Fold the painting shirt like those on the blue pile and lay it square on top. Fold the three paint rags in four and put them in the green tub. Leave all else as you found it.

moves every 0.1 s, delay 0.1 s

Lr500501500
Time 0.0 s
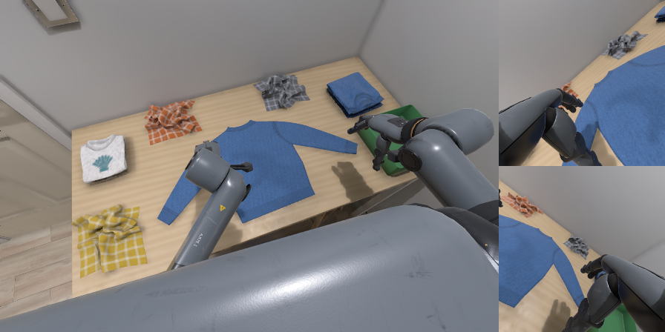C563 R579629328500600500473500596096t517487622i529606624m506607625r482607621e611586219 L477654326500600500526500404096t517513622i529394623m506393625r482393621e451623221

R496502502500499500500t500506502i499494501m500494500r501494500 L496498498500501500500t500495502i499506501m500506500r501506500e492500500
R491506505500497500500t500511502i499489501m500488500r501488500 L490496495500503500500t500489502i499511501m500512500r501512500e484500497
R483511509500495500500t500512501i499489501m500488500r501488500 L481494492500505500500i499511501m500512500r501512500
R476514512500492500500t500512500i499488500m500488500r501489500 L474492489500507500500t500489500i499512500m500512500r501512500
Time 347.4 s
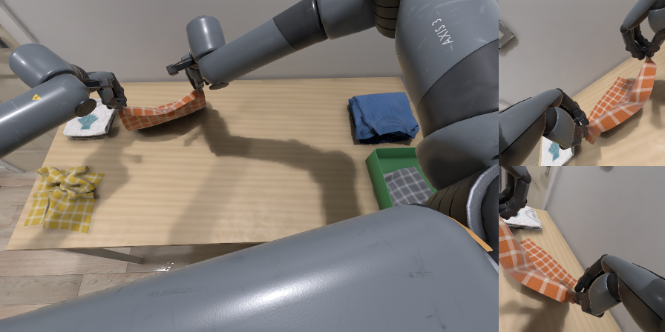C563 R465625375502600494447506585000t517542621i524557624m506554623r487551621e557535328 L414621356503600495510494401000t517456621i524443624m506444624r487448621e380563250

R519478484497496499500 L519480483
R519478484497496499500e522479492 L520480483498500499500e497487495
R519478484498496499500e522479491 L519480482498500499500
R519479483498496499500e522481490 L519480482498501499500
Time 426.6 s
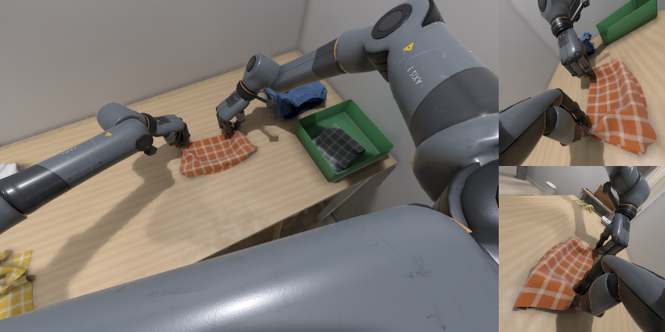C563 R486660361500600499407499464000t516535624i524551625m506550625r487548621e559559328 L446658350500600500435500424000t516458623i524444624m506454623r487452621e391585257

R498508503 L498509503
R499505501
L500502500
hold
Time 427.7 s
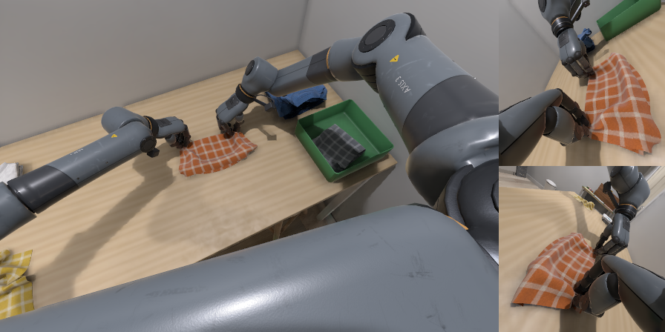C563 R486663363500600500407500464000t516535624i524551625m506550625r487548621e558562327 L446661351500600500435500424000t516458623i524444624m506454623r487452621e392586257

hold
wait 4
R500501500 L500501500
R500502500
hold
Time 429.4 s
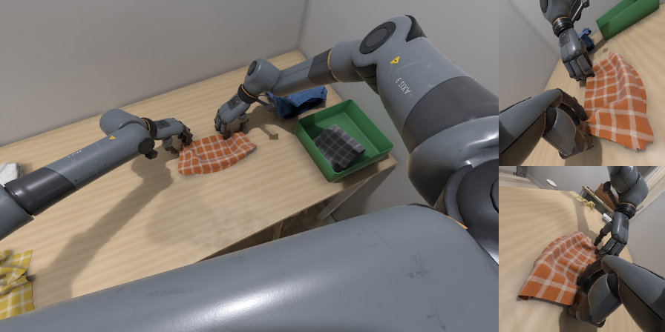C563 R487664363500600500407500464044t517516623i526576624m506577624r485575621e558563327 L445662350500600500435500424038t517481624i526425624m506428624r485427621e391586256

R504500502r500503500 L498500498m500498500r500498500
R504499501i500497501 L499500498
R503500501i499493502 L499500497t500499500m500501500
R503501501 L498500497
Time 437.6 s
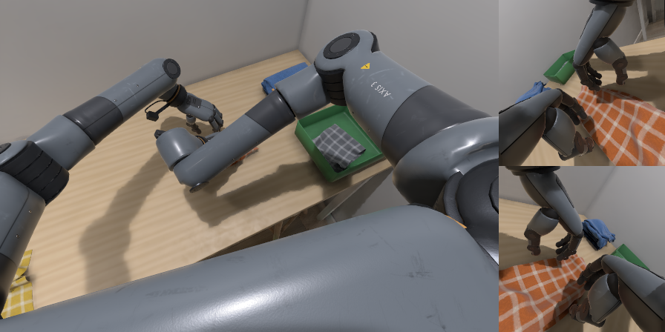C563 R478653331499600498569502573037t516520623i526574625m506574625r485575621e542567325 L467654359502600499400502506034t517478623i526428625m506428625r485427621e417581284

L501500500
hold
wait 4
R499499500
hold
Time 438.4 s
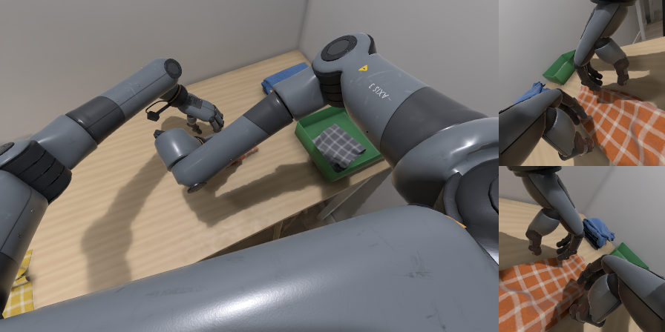C563 R478654331499600499569501573037t516520623i526574625m506574625r485575621e542567325 L467654359502600499400502507034t517478623i526428625m506428625r485427621e417581284

hold
hold
R500504500 L502503499
R500507500 L504506499501500499500
R499510499501500500500 L505509499
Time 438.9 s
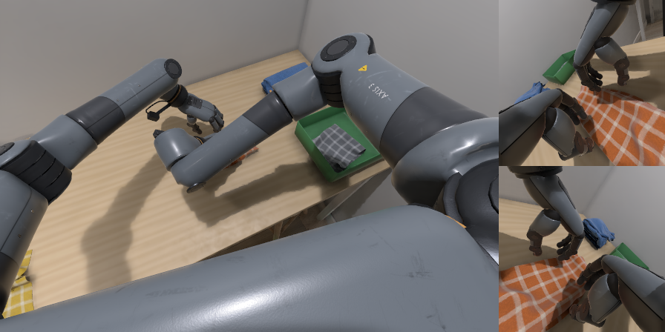C563 R478654331499600499569501573037t516520623i526574625m506574625r485575621e542568325 L468654359502600499400502507034t517478623i526428625m506428625r485427621e417581284

R499511499 L504510499
R499511500 L503510499
R499511501 L503510499500499500500
R499510502 L502509499
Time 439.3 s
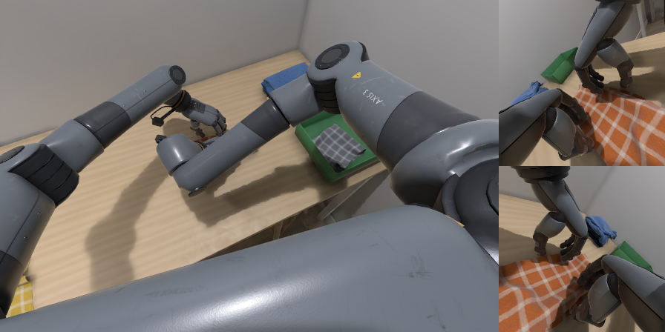C563 R477658331500600499569501573037t516520623i526574625m506574625r485575621e540570324 L470659359503600500400503507034t517478623i526428625m506428625r485427621e419583284

R499509502 L501507499
R499505501 L500504500
hold
hold
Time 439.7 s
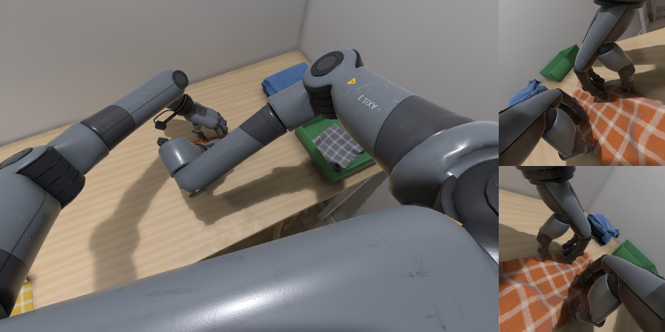C563 R477662332499600499569501573037t516520623i526574625m506574625r485575621e539572323 L470662358503600500400503506034t517478623i526428625m506428625r485427621e421584284

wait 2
R500501500 L500501500
R500502500 L500502500
R500503500 L500503500
R500503500 L500503500
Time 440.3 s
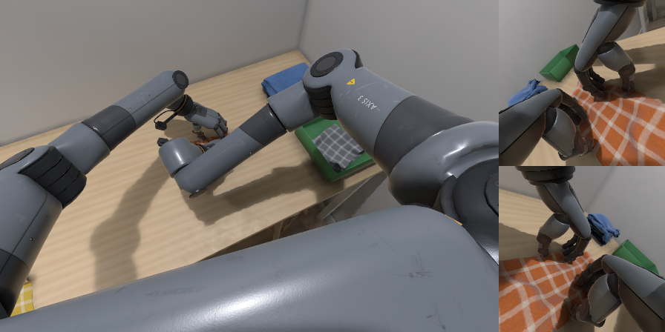C563 R477663332499600499569501572037t516520623i526574625m506574625r485575621e539573323 L470662359503600500400503506034t517478623i526428625m506428625r485427621e421585284

R500503500
hold
Rm500501500 Li500500499
L500502500
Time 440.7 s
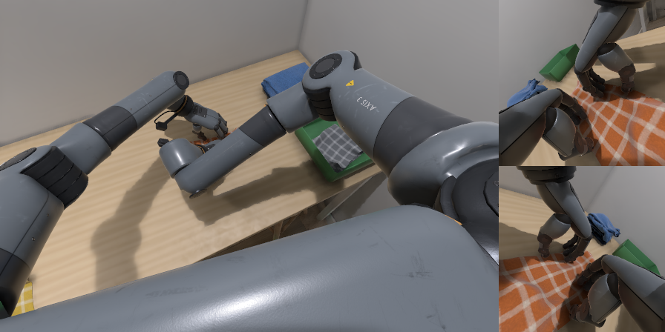C563 R477663332499600499569501572037t516520623i526574625m506574624r485575621e539573323 L470663359502600500400502506034t516479623i526428624m506428625r485427621e421585285

Rt501499501
hold
Lt501500501
R500503500t501498500m500501500
L499503500
Li500500501
hold
R500503500
Lt501501500
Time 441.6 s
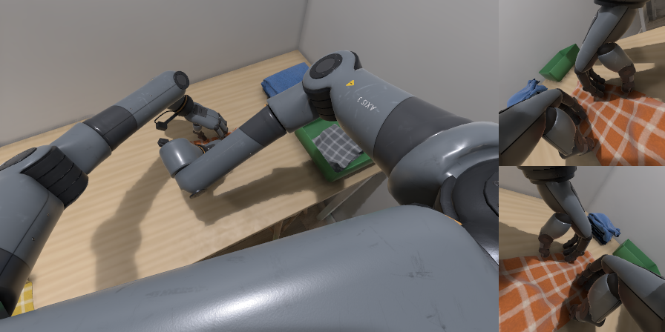C563 R477663332499600499569501573038t517520623i526574625m506574624r485575621e539573323 L470663359502600501400502506034t517478624i526428625m506428625r485427621e421585285

hold
Rt500497500
hold
L500504500500500500500t500501499i500500499
Rm500501501 L500504500500500501500
R500504500
L499503500
Lt500498500m500501500r500505500
Lt500493500i500503500m500502500r501506500
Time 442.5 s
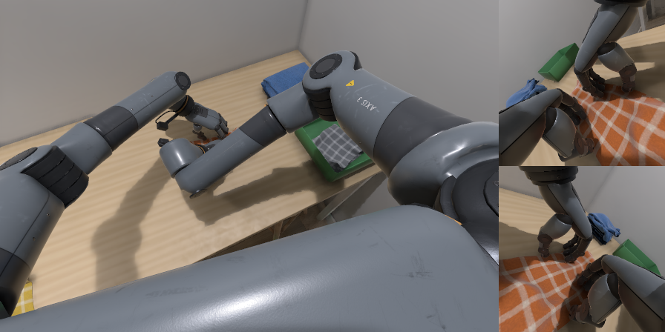C563 R476663332499600500569501572038t517519623i526574625m506574624r485575621e539573323 L470663359501600501400501506035t517479623i526428624m506428624r485427621e421585285

Rm500502501 Lt501488498i500505499m500503499
Lt501489498i500506499m500503499
Rt501498501 Lt501494499i500504500m500503500r500502500
Rt500501501i500496500m500498501r500496500 L499502500t500497500m500503500r500502500
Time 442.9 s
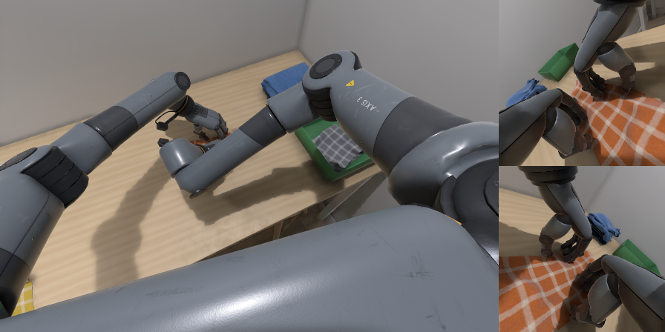C563 R477663332499600500569501572038t517519623i526574625m506574624r485575621e539573323 L470663359501600501400501506023t517470622i525432623m506430624r486433621e421585285

Rt500504500i499494499m500495500r501494500 L499503500t501490498i499507499m500505499r500502500
R500503500t500505500i499494500 Lt502481494i499512497m500508498r500503500
Rt500506500i499495500m500494500r501494500 Lt502481493i499513496m500508498r500503500
R500504500i500496500m500495500r501494500 L499503500i499510497m500507499r500504500
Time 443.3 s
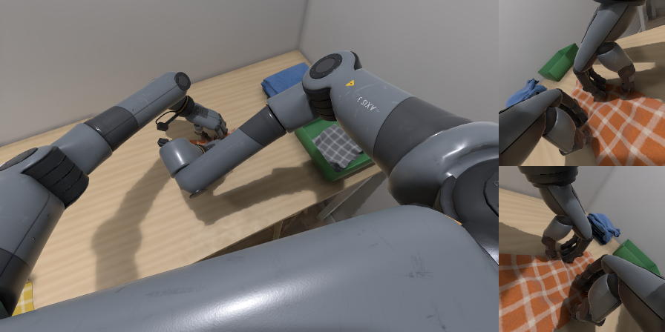C563 R476663332499600499569501573031t516522624i525568625m506570625r485569621e539573323 L470663359502600501400502506003t519458619i525440622m506437623r486436621e422585285

Rt501505500i499494500m500495500r501494500 L499503500t501490496i499508498m500506499r500504500
Rt501506500i499495500m500494500r501494500
Rt501506500i500495500r501494500 L499504500t501489496i499509497m500506499r500503500
Rt500507500i499494500m500494500r501494499 Li499510497r500503500
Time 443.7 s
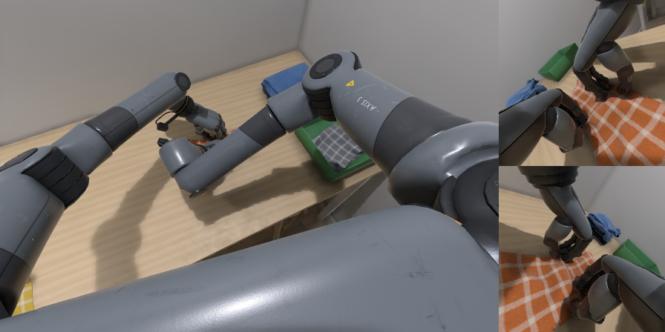C563 R476663332499600499569501573022t516525624i525562625m506564625r486562621e539573323 L470663359502600501400502506000t519456619i525441623m506440623r486440621e422585285

Rt500507500i499494500m500494500r501494499 L499504500t501488496m500506499r500503500
R502504501t500508500i499494500m500494500r501494500 Lt501487495i499511497m500506498
R502504501t501508499i499494499m500494499 Li499511496m500507498r500502500
Rt500504499i499494500m500494500r500495500 L499504501t501486494i499512496r500502500
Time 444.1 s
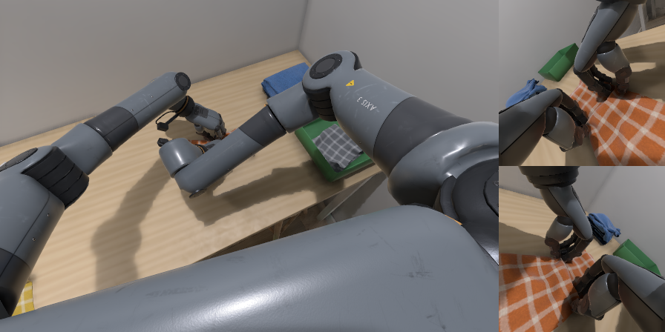C563 R476663332499600499569501573011t516530625i524555625m506559625r487555621e539573324 L470663359502600501400502506000t519456620i525442623m506441624r487443621e422585285

Ri499494500m500494500r501494500 Lr500502500
Ri499494499m500494500 L499504500t501485494i499513496m500507498
Rm500494500 Li499513495m500508497r500501500
Rt501513497i500495498m500497498 Lr500501500
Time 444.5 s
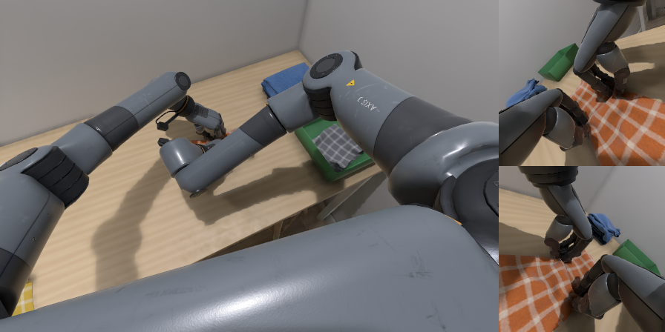C563 R477663332499600500569501573004t516531624i524550625m506553625r487549622e539573323 L470663359502600501400501506000t519456620i524442624m506442624r487445621e421585285

R499504499t502523492i499490495m500494496 L498504500t501484493i499514495m500508497r500502500
Rt504532488i499485493m500492495
hold
Rt503528488 L499504500t501483492m500508496r500501500
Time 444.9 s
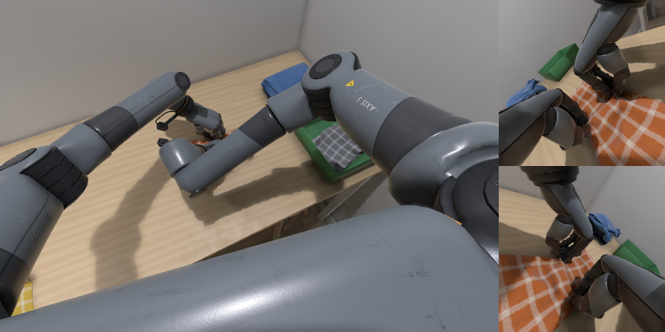C563 R476663332499600500569501573000t517536624i524549625m506552624r487548621e539573323 L470663359502600501400502506000t518456621i524443624m506443624r487447621e421585285

R501504501i499483492 Li499514494
Rt504528488
L499503499
R500504501
L499504499
hold
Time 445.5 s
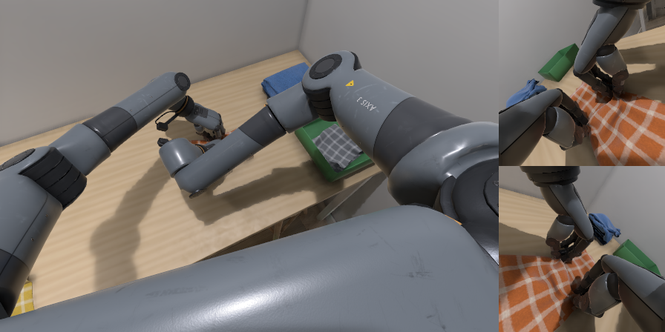C563 R476663332499600499569501573000t517536624i524549625m506552624r487548621e539573323 L470663358501600501400501506000t518456620i524443624m506443624r487448621e421585284

R500503501
R500504502
hold
hold
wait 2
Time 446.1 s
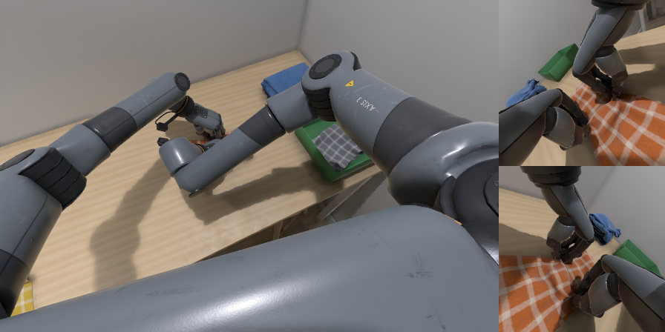C563 R476663333499600499569501573000t517536624i524549625m506552624r487548621e539573323 L470663358501600501400501506000t518456620i524443624m506443624r487448621e421585284

hold
R500499501 L499500499
R501495501 L499496499
R500489500 L500490500499501501500
R500483499m500492496 L500483500m500507497
R501478500501501499500 L500478500
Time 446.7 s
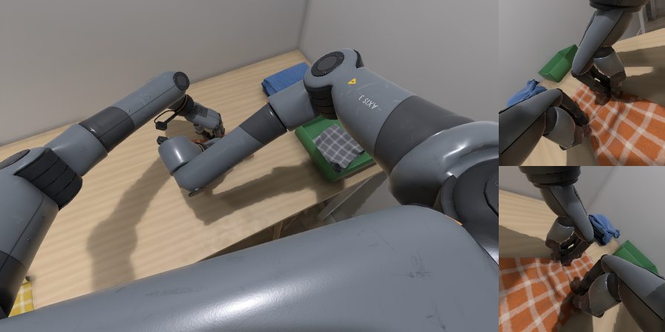C563 R476660332499600499569501573000t517536624i524549625m506552624r487548621e540571324 L471660358501600500400501507000t517455620i524443624m506445623r487448621e419583283

R501475499 L500476500
R501473499e504485505 L501474500499500500500
R502473499e506482506 L502472500
R502472499 L502472500
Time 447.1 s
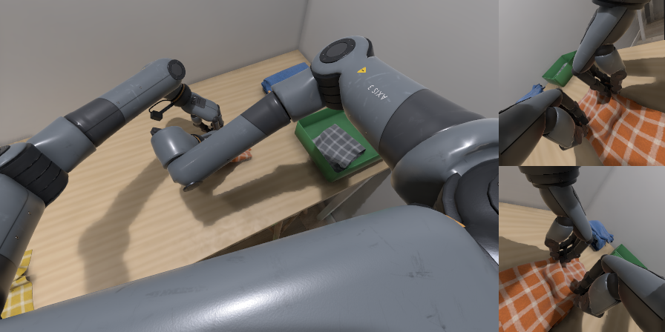C563 R477649332500600500569500572000t517536624i524549625m506552624r487548621e542565326 L471649358500600499400500507000t517455620i524443624m506445623r487448621e414580284

R503473499 L503473499
R504474499 L503473499
R505476498 L505475498e493488501
R508476498 L507477498
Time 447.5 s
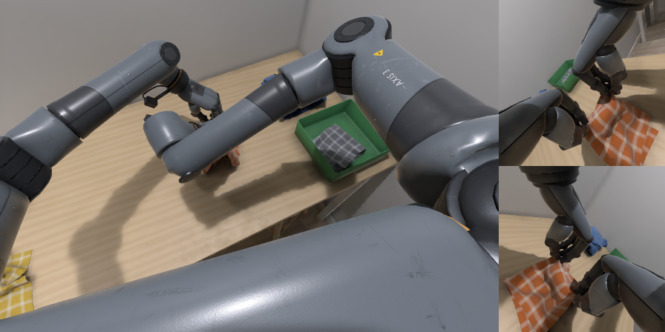C563 R479638332500600500569500572000t517536624i524549625m506552625r487548621e546560328 L472637357500600499400500507000t517455620i524443624m506445623r487448621e411575284

R511477498 L511477498500499500500
R516478498499499500500 L516477498
R520478499e520477503 L519478498
R523480499e518471502 L522481498
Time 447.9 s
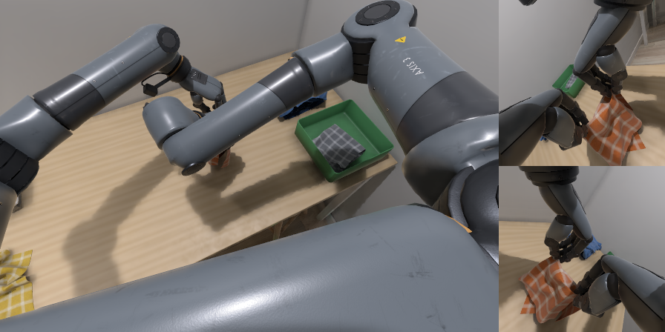C563 R484628331500600500568500573000t517536624i524549625m506552625r487548621e554553329 L477627356500600500400500506000t517455620i524443624m506445623r487448621e410572285

R525484499e520477501 L524484499500499500500
R525489499 L524490499
R524492500500499500500 L523493499
R525493500 L523493500e511494507
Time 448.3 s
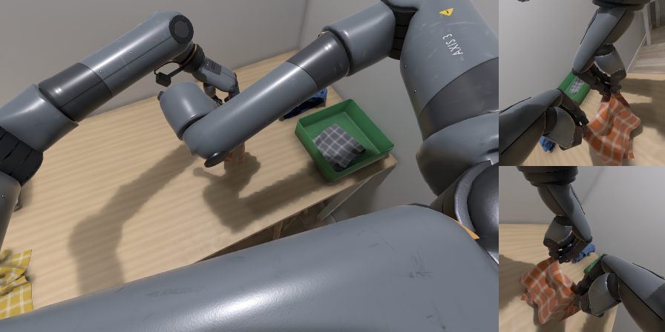C563 R494621331500600500568500573000t517536624i524549625m506552625r487548621e561546329 L486621356500600499400500505000t517455620i524443624m506445623r487448621e413570287

R526496500 L525496499500499500500
R526496500499500499500 L525496499
R526497500 L525497500
R524498501500499499500 L522498501
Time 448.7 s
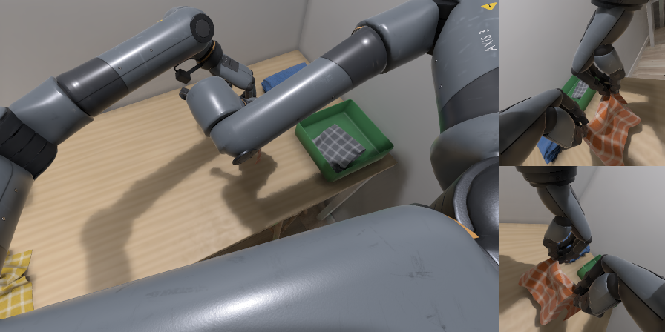C563 R504619331500600500567500574000t517536624i524549625m506552624r487548621e572543326 L496619356500600499400500504000t517455620i524443624m506445623r487448621e418569290

R521499501 L519499501500499500500
R516499501 L515499500
R512500501500500500500 L511499500
R506500500 L506500500
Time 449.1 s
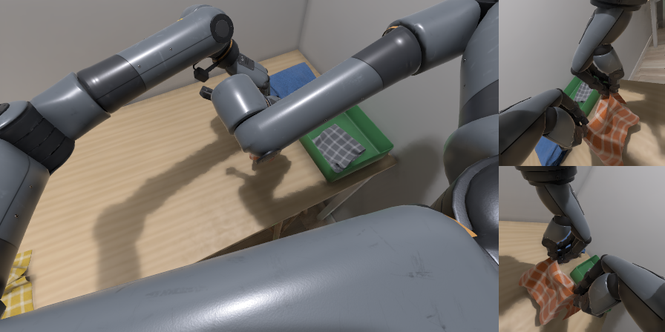C563 R514618332500600500567500575000t517536624i524549625m506552624r487548621e582541322 L505619356500600499400500503000t517455620i524443624m506445623r487448621e424569293

hold
hold
hold
hold
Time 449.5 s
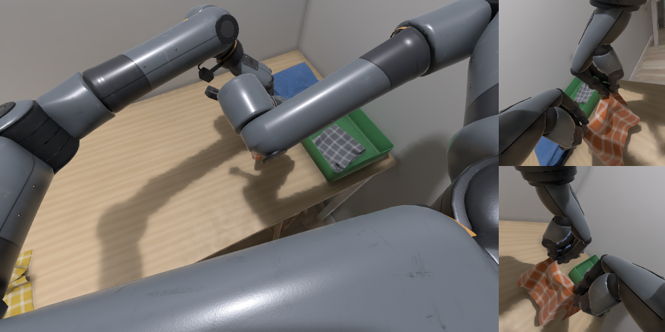C563 R515619332500600500567500575000t517536624i524549625m506552624r487548621e583541322 L506619356500600499400500503000t517455620i524443624m506445623r487448621e425569293

hold
hold
hold
hold
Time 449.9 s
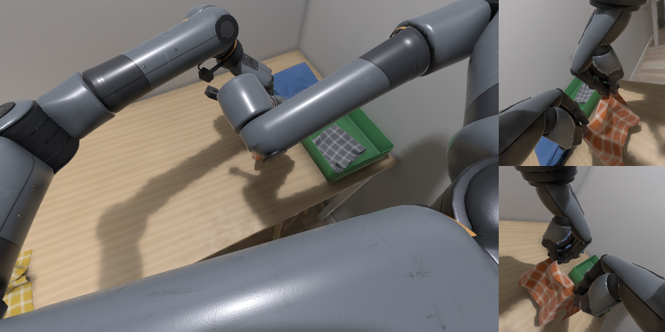C563 R515619332500600500567500575000t517536624i524549625m506552624r487548621e583541322 L506619356500600499400500503000t517455620i524443624m506445623r487448621e425569293

hold
hold
hold
hold
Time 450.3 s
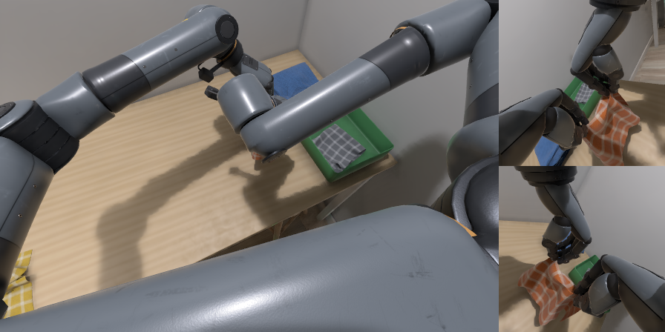C563 R515619332500600500567500575000t517536624i524549625m506552624r487548621e583541322 L506619356500600499400500503000t517455620i524443624m506445623r487448621e425569293

hold
hold
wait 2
B500500499
L499500500 B500500497
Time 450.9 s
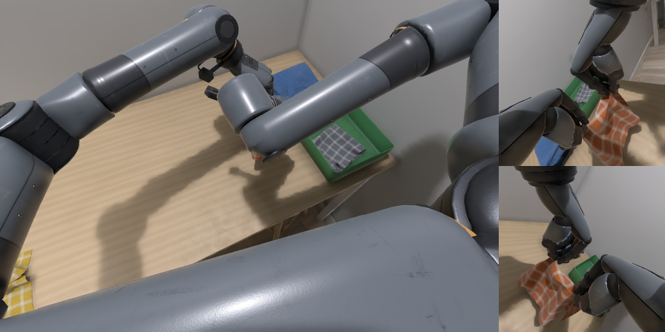C563 R515619332500600500567500575000t517536624i524549625m506552624r487548621e583541322 L506619356500600499400500503000t517455620i524443624m506445623r487448621e425569293

R499500500 L498500500 B500500496
R498500500500499500500 L498500500 B500500494
R498500500 L497500500500499500500 B500500493
R497500500500499500500 L495500500 B500500492
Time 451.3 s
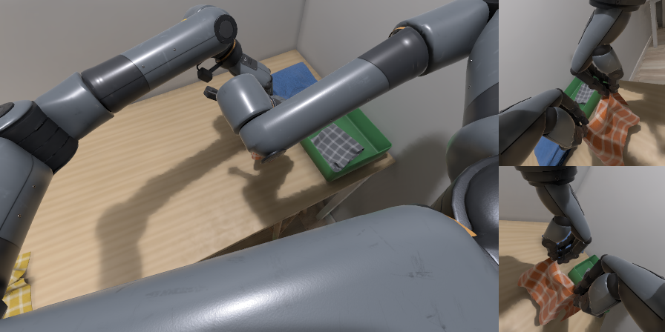C563 R514619332500600500566500575000t517536624i524549625m506552624r487548621e582542323 L506619356500600499400500503000t517455620i524443624m506445623r487448621e424569293

R495500500 L494500500500499500500 B500500491
R494499500500499500500 L493499499500498500500 B500500490
R493499500500498500500 L492500499500498500500 B500500489
R492500500500498500500e492498503 L491500500500498500500 B500500488
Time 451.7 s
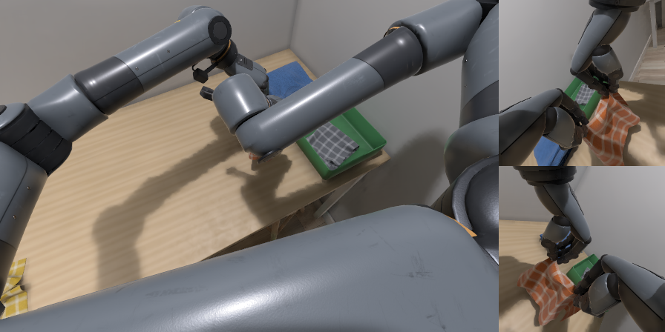C563 R512618332500600500565500576000t517536624i524549625m506552624r487548621e581542323 L503619356500600499400500501000t517455620i524443624m506445623r487448621e422570292

R492500501500498500500 L489500500500498500500 B500500487
R491500501500497500500 L489499499500498500500 B500500485
R490500500500497500500 L488500499500497500500 B500500484
R489500500500497501500 L487500499500497500500e488497495 B500500483
